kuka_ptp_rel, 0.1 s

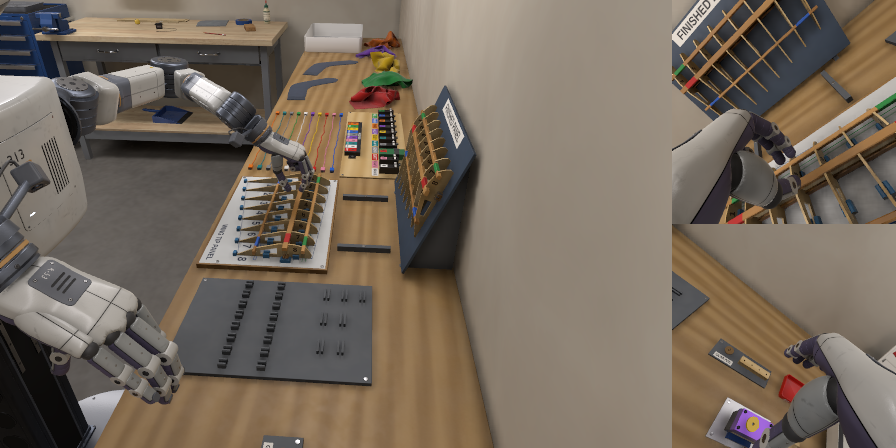R joints 79 88 -50 121 -96 84 -148, 450 -396 263, 0 -1 -100, 100 0 0, 96, tips 15 -12 123, 21 106 124, 4 106 125, -13 107 122, -28 104 102. L joints 70 78 -75 125 46 -60 58, 520 323 92, 14 2 -99, -99 0 -14, 19, tips 15 -30 125, 24 -64 125, 7 -64 125, -10 -40 66, -21 -39 59. Torso joints 668. Base. Camera 691 -707 646, -6 84 -54, 100 7 1

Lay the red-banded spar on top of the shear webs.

L: PTP_REL {A1 0.18, A2 0.26, A3 0.15, A4 0.22, A5 0.36, A6 -0.13, A7 -0.19}
L: GRIP(24.1)
L: SET_thumb({thumb_x -0.1, thumb_y 5.8, thumb_z -0.1})
L: SET_index({index_x 0.0, index_y -5.4, index_z -0.1})
L: SET_middle({middle_x 0.0, middle_y -5.4, middle_z -0.1})
